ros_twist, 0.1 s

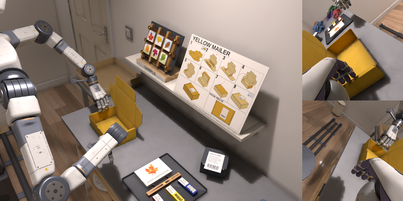R 333 -275 958, 0 -1 -100, 12 99 -1, 80, tips 15 0 124, 21 94 126, 4 95 126, -13 94 121, -27 91 108. L 502 127 905, 1 -3 -100, 6 100 -3, 49, tips 15 -14 124, 21 -79 126, 4 -76 123, -12 -80 122, -27 -82 109. Base. Camera -53 -1118 1899, 49 65 -58, 79 -61 -1

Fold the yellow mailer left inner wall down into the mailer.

right_twist: {linear: {x: 0.141, y: 0.113, z: -0.011}, angular: {x: 0.00, y: -0.01, z: 0.06}}
right_gripper: {position: 0.059}
right_thumb: {thumb_x: 0.001, thumb_y: 0.029, thumb_z: 0.001}
right_index: {index_x: 0.000, index_y: -0.026, index_z: 0.001}
right_middle: {middle_x: 0.001, middle_y: -0.031, middle_z: 0.000}
right_ring: {ring_x: 0.000, ring_y: -0.029, ring_z: 0.000}
right_little: {little_x: -0.002, little_y: -0.022, little_z: 0.000}
left_twist: {linear: {x: 0.000, y: 0.000, z: 0.000}, angular: {x: 0.00, y: 0.00, z: 0.00}}
left_gripper: {position: 0.052}
left_thumb: {thumb_x: 0.000, thumb_y: 0.000, thumb_z: 0.000}
left_index: {index_x: 0.000, index_y: 0.000, index_z: 0.000}
left_middle: {middle_x: -0.001, middle_y: -0.010, middle_z: 0.003}
left_ring: {ring_x: 0.000, ring_y: 0.000, ring_z: 0.000}
left_little: {little_x: 0.000, little_y: 0.000, little_z: 0.000}
cmd_vel: {linear: {x: 0.000, y: 0.000}, angular: {z: 0.00}}
